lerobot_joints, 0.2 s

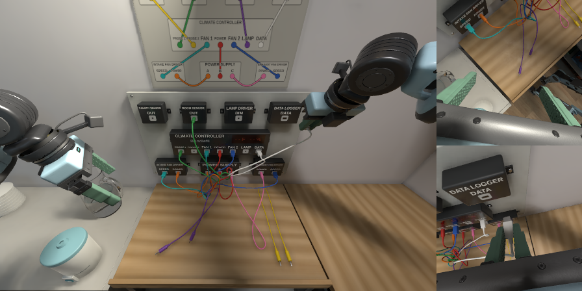R joints 150 50 -110 105 86 -72 56, 574 -264 387, 59 0 -81, 0 -100 0, 15. L joints 84 59 -34 123 94 -102 3, 429 269 301, 21 -30 -93, -81 -58 0, 110. Torso joints 446. Base. Head 0 34. Camera 180 0 579, 83 0 -55, 0 -100 0
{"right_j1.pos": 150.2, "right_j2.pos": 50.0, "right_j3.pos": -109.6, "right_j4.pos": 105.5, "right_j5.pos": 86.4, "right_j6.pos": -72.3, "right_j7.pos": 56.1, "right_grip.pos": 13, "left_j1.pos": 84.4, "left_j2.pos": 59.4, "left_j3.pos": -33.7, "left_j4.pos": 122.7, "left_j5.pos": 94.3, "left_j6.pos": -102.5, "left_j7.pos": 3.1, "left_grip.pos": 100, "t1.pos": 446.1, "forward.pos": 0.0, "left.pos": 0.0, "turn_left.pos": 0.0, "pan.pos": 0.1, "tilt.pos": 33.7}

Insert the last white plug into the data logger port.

{"right_j1.pos": 148.7, "right_j2.pos": 46.6, "right_j3.pos": -109.2, "right_j4.pos": 102.6, "right_j5.pos": 86.1, "right_j6.pos": -71.6, "right_j7.pos": 56.8, "right_grip.pos": 0, "left_j1.pos": 84.4, "left_j2.pos": 59.5, "left_j3.pos": -33.7, "left_j4.pos": 122.6, "left_j5.pos": 94.3, "left_j6.pos": -102.4, "left_j7.pos": 3.0, "left_grip.pos": 100, "t1.pos": 446.1, "forward.pos": 0.0, "left.pos": 0.0, "turn_left.pos": 0.0, "pan.pos": 0.1, "tilt.pos": 33.6}
